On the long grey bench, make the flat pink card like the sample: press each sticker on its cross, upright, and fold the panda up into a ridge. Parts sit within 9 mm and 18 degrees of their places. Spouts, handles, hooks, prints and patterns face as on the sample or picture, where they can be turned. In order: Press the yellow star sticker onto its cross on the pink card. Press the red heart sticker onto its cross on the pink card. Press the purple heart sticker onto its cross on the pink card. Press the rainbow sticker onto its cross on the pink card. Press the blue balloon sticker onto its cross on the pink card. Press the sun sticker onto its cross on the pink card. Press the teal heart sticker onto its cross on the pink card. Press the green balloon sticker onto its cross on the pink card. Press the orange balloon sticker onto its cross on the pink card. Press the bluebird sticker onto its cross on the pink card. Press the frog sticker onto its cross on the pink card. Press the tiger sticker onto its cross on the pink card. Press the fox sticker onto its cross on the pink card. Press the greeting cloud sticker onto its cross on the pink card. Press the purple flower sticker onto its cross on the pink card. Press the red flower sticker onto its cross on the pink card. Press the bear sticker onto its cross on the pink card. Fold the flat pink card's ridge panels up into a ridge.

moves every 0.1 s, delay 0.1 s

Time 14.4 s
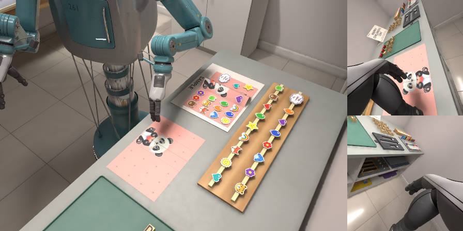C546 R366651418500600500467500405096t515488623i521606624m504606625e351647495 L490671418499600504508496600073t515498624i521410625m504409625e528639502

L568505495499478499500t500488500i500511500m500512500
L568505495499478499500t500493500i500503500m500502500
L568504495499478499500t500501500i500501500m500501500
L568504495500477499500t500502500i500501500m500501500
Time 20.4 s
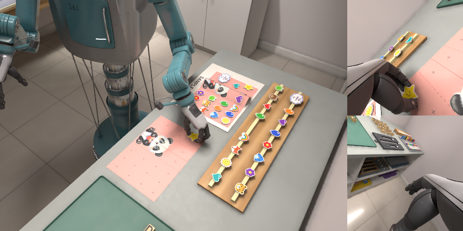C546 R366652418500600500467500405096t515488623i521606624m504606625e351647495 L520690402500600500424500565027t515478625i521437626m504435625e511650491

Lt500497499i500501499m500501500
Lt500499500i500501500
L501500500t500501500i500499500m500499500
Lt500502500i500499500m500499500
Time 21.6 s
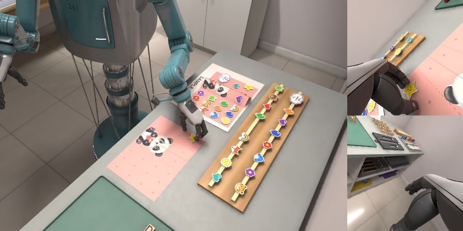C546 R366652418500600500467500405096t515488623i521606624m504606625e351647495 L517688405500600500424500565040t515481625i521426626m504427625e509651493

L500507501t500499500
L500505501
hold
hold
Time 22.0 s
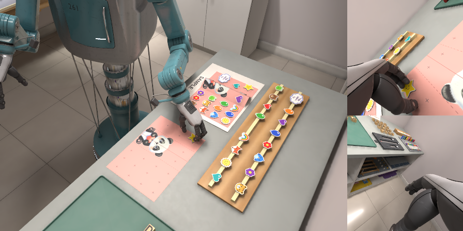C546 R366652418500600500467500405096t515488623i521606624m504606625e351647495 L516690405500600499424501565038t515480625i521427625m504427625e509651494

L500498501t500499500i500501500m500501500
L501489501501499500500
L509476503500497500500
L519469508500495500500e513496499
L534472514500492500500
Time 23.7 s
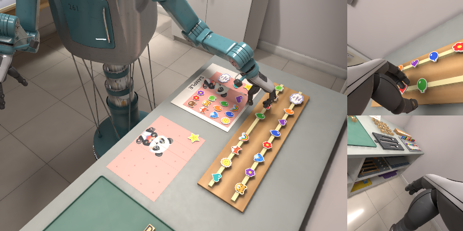C546 R366652418500600500467500405096t515488623i521606624m504606625e351647495 L584678433500600499401500511037t515479625i521427625m504428625e525642500

L522507508500494499500
L511504504
hold
hold
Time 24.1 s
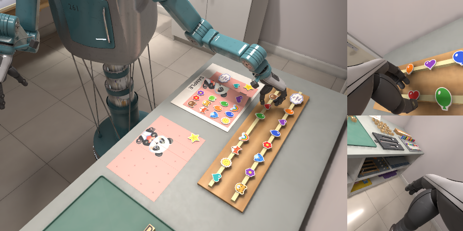C546 R366652418500600500467500405096t515488623i521606624m504606625e351647495 L595681437500600499400500502037t515479625i521427625m504428625e527641497

hold
L499506500
L498511499501499500500e499501500
L498512499
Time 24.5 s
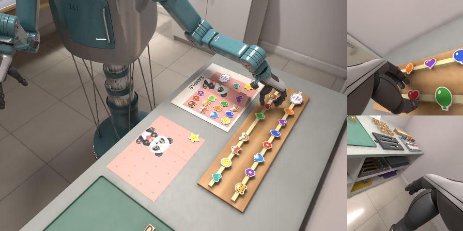C546 R366652418500600500467500405096t515488623i521606624m504606625e351647495 L595683438500600500400500501037t515479625i521427625m504428625e527641498

L499510500
hold
L500502500
hold
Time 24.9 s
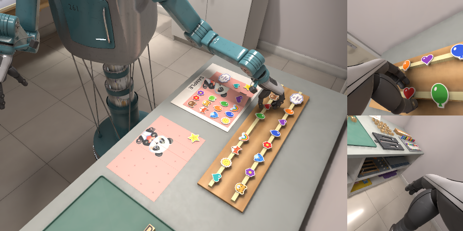C546 R366652418500600500467500405096t515488623i521606624m504606625e351647495 L595686438500600500400500501037t515479625i521427625m504428625e527641497

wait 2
Lt500495500i500505500m500505500
hold
Lt500495500i500505500m500505500
Lt500495500i500505500m500505500
Lt500495500i500505500m500505500
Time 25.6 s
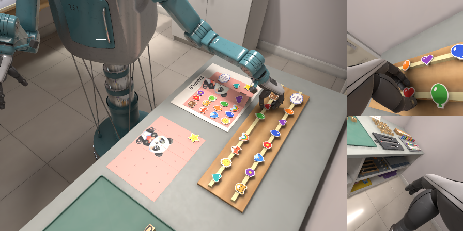C546 R366652418500600500467500405096t515488623i521606624m504606625e351647495 L595686437500600500400500501028t515475625i521432625m504432625e527641497

Lt500500499i500505500m500505500
Lt500501500i500505500m500499500
Li500505500
Li500505500
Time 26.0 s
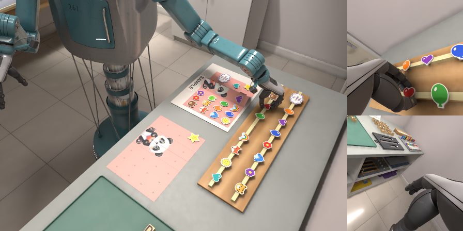C546 R366652418500600500467500405096t515488623i521606624m504606625e351647495 L595686437500600500400500501023t515475624i521438625m504435626e527641497

Lt501497499i500501499m500502499
Lt501494499i499502499m500503499
hold
Li499503499m500503500
L500499500
L500496500
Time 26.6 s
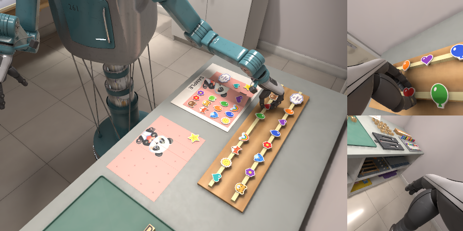C546 R366652418500600500467500405096t515488623i521606624m504606625e351647495 L595686437500600500400500501021t515473624i521440625m504435626e527641497

L500492500t500496499i500503499
L496487497
L488481493
L476479485
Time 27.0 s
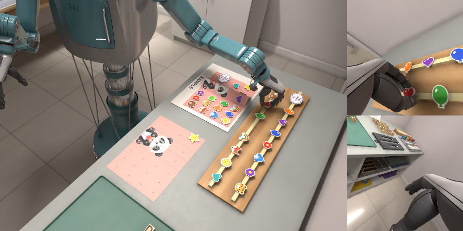C546 R366652418500600500467500405096t515488623i521606624m504606625e351647495 L593682437500600500400500501021t515473624i521440625m504435626e527641497

L462483477
L453490471t500495499
L449496469e488509484
L447499468t500494499m500503499
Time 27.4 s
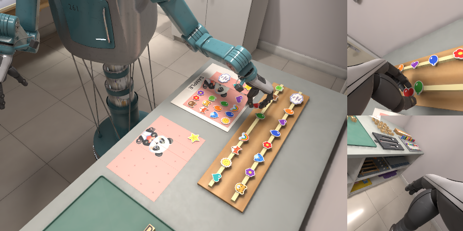C546 R366652418500600500467500405096t515488623i521606624m504606625e351647495 L577676427500600500400500501021t515473624i521440625m504435626e524644494

L447500468
L447500468
L447500467
L447500467500501501500
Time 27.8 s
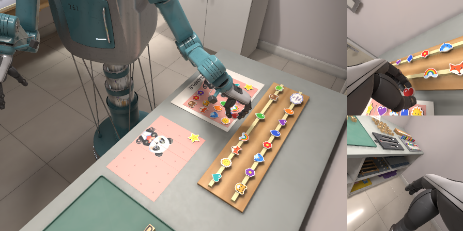C546 R366652418500600500467500405096t515488623i521606624m504606625e351647495 L554676413500600500400500501020t515473624i521440625m503435626e517648484

L447500468e481505470
L446504468e479504471
L447511468
L450519469
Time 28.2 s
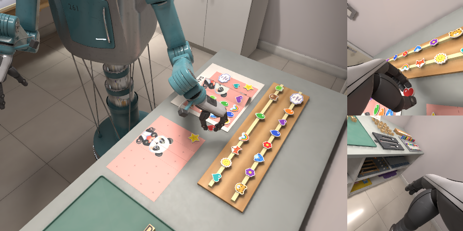C546 R366652418500600500467500405096t515488623i521606624m504606625e351647495 L531677400500600500400500501020t515473624i521440625m503435626e508650472

L454527472
L462528477t499495499
L473523484
L485515491
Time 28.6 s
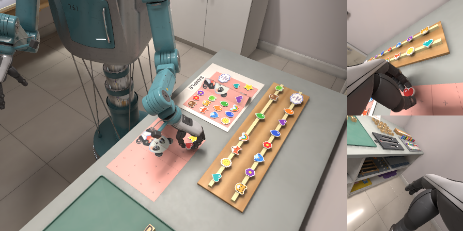C546 R366652418500600500467500405096t515488623i521606624m504606625e351647495 L513687389500600501400500501020t515473624i521440625m503435626e496651462

L494507497499501500500
Lt499496499
hold
hold
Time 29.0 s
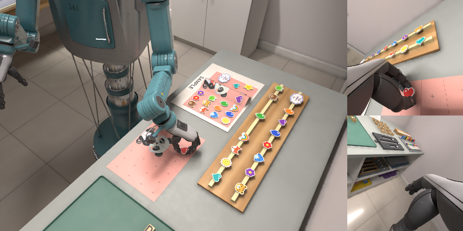C546 R366652418500600500467500405096t515488623i521606624m504606625e351647495 L511690387500600500400500502020t514473624i521440625m503435626e493651460

L501500499t500498500i500501500m500501499
L501500498t501500500i500499500m500500501
Lt501501500m500499500
L500499499t500501500i500498500m500498500
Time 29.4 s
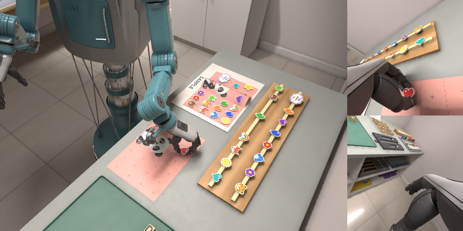C546 R366652418500600500467500405096t515488623i521606624m504606625e351647495 L511690387500600500400500502022t514474625i521440625m503435626e493651460

L499496500t500502500i500497500m500497499
L497493500t500503500i500497500m500497500
L491494500t500504500i500492500m500495500
L486498500t501502500i500492500m501497500
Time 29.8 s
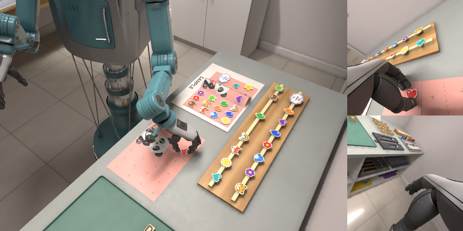C546 R366652418500600500467500405096t515488623i521606624m504606625e351647495 L510688387500600500400500502027t514477625i521437625m503432626e493651460

L488502500t501500500
L494505500
L499507500
L500507500
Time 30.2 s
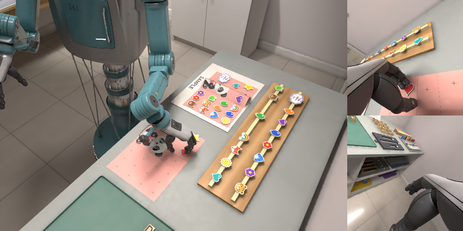C546 R366652418500600500467500405096t515488623i521606624m504606625e351647495 L506689387500600500400500502033t515477625i521429625m504429626e490651460

L500505501
hold
hold
L499497501t500501500i500498501m500497501
L501488501
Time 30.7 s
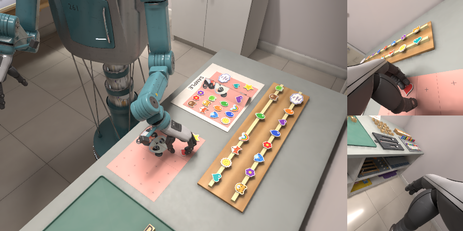C546 R366652418500600500467500405096t515488623i521606624m504606625e351647495 L506690387501600499400501502033t515477625i521429625m504430625e490651460

L510476503e511498498
L521469506
L537472511m500500499e516499505
L550479515e511502510
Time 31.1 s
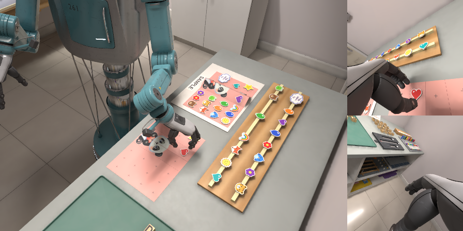C546 R366652418500600500467500405096t515488623i521606624m504606625e351647495 L510681388500600500400500502036t515478625i521427626m504427626e494651460

L558490518e513502514
L561497520i500500499
L563500520
L563500519
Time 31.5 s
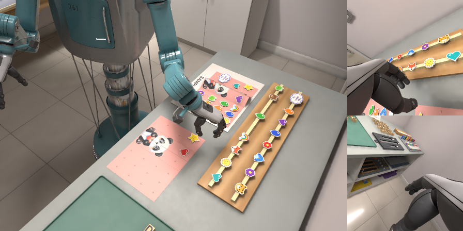C546 R366652418500600500467500405096t515488623i521606624m504606625e351647495 L533676395500600500400500502036t515478625i521428626m504427625e501651465

L563500519
L562500519
L562500519
L562500520
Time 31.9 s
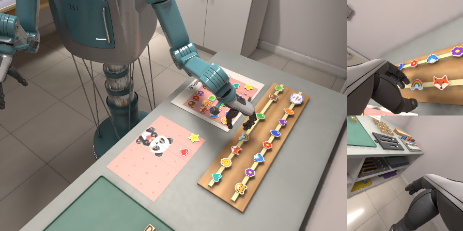C546 R366652418500600500467500405096t515488623i521606624m504606625e351647495 L560676403499600500400499502036t515478625i521427625m504427625e513648471

L563502520e529486508
L561505519e528485506
L557509518e524485503
L550511516e520486500
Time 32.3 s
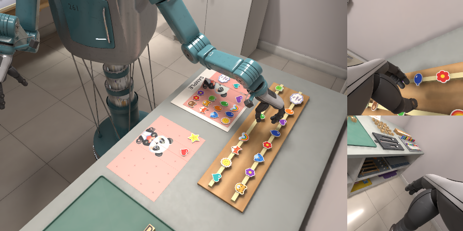C546 R366652418500600500467500405096t515488623i521606624m504606625e351647495 L587677411499600500400499502036t515478625i521427625m504427625e525643474

L537510511e515489498
L524508507e510493498
L511505504
hold
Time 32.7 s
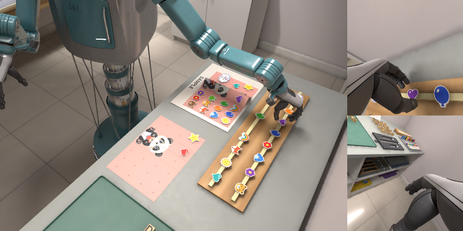C546 R366652418500600500467500405096t515488623i521606624m504606625e351647495 L603681416499600500400499502036t515478625i521427625m504427625e532638473

hold
hold
L500506499500498500500
L499512499500496500500
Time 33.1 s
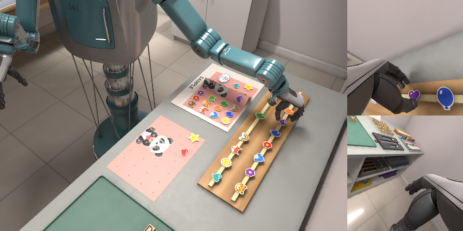C546 R366652418500600500467500405096t515488623i521606624m504606625e351647495 L604681417500600500400500502036t515478625i521427625m504427625e532638473

L499513500
L499510500
L500505500
hold
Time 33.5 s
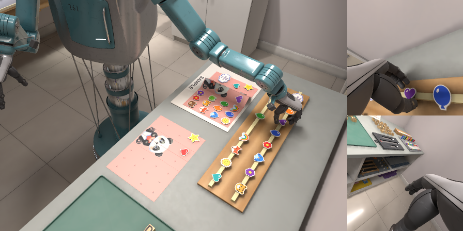C546 R366652418500600500467500405096t515488623i521606624m504606625e351647495 L604686416500600500400500499036t515478625i521427625m504427625e531638472

hold
hold
Lt500495500i500504501m500504501
hold
Lt500495500i500505500m500504500
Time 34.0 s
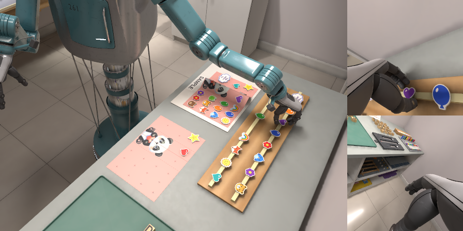C546 R366652418500600500467500405096t515488623i521606624m504606625e351647495 L604686416500600500400500499032t515476625i521429626m504429625e531638472

Lt501500500i500507500m500506500
Li500507500
Li500506500m500505500
Li500507500m500501500
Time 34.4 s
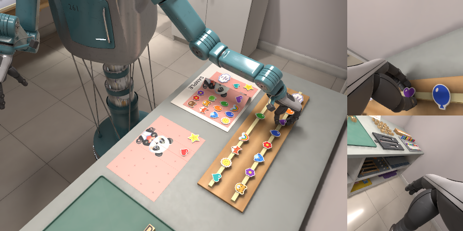C546 R366652418500600500467500405096t515488623i521606624m504606625e351647495 L604686416500600500400500499024t515475625i521437626m504435626e531638472

Li500507500
Lt500497499i500502499m500502499
Lt500494499i500502498m500503499
hold
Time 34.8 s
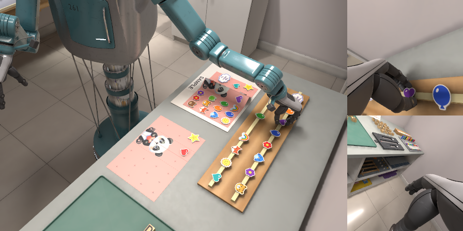C546 R366652418500600500467500405096t515488623i521606624m504606625e351647495 L604686416500600500400500499022t515475624i521440626m504435626e531638472

L500499500
L500496500t501496499
L500493500
L495487498
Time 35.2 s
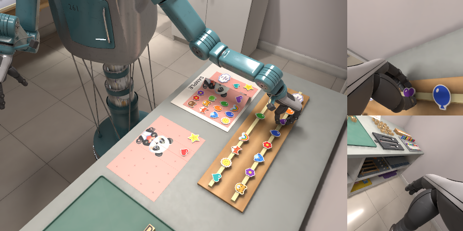C546 R366652418500600500467500405096t515488623i521606624m504606625e351647495 L604685416500600500400500499021t515474624i522440625m504436626e531638472

L485481494
L471480488
L455483482
L444489478t500496499i499503499m500503499
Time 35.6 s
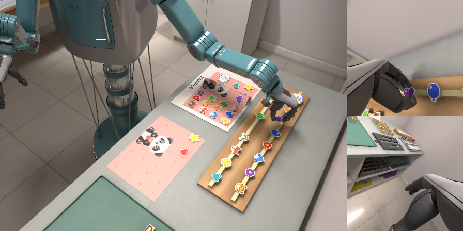C546 R366652418500600500467500405096t515488623i521606624m504606625e351647495 L595678413500600499400500499021t516474624i522440625m504436625e529640472

L438496476501501500500t500495499
L436500474e476511491
L435500474
L436500474i500502500
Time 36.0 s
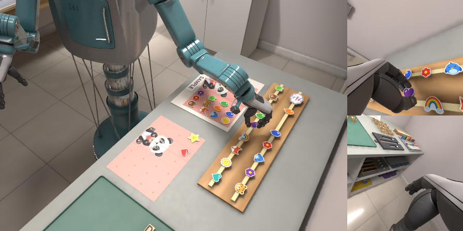C546 R366651418500600500467500405096t515488623i521606624m504606625e351647495 L569676403501600500400501500021t516474624i521440625m504436625e519646470

L436501474500501501500
L436500474
L436500475
L436504475
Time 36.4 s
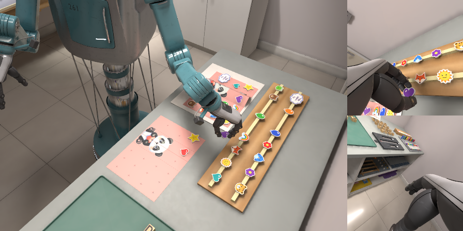C546 R366652418500600500467500405096t515488623i521606624m504606625e351647495 L542676392501600500400501500021t516474624i521440625m504436625e506649463

L436511474e468500481
L439519475500501500500
L445527478
L455528482500501501500
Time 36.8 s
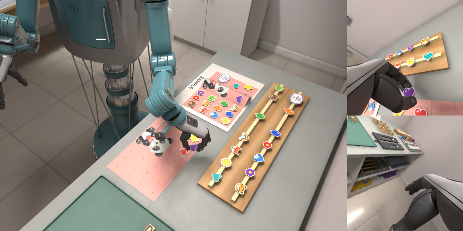C546 R366652418500600500467500405096t515488623i521606624m504606625e351647495 L515682382501600500400501501021t516474624i521440625m504436625e492649455

L468523488
L482515493
L493507497
hold
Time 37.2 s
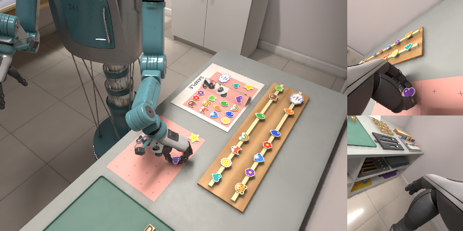C546 R366652418500600500467500405096t515488623i521606624m504606625e351647495 L503690377500600500400500502021t516474624i521440625m504436625e483648451

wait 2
Lt499495499
Lt499498500i500501500m500501500
Lt501500500i500501500m500501500
L501500500t501501500i500499500m500499500
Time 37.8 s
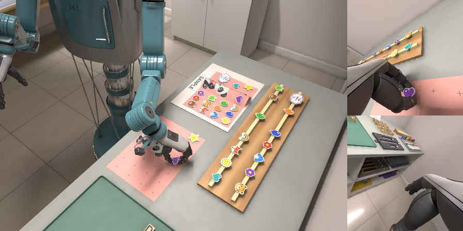C546 R366652418500600500467500405096t515488623i521606624m504606625e351647495 L503690377500600500400500502021t515474624i521440626m504436626e483648451

Lt501502500i500498500m500498500
L500498500t500502500i500497500m500497500
L499494500t500503500i500497500m500497500
L494493500t500504500i500490500m500494500
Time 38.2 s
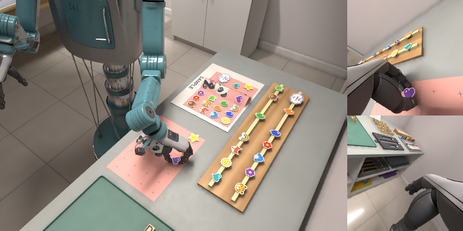C546 R366652418500600500467500405096t515488623i521606624m504606625e351647495 L503690377500600500400500502025t516476624i521438626m504434626e483648451

L487496500t500502500
L486500500t499500500
L490504500
L496507500
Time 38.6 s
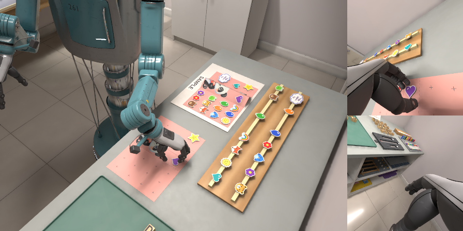C546 R366652418500600500467500405096t515488623i521606624m504606625e351647495 L499688377500600500400500502035t516479624i521429626m504428626e481647451

L499507500
L500505500
L500505501
hold
